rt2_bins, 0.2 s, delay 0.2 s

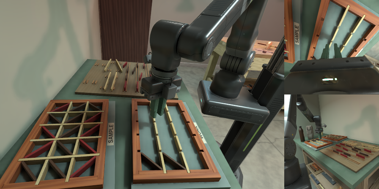R 393 417 73, 0 1 -100, -72 -69 0, 16. Camera 388 796 368, 13 -84 -53, -98 -20 8

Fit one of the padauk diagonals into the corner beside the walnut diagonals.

0 145 94 129 129 128 109 219
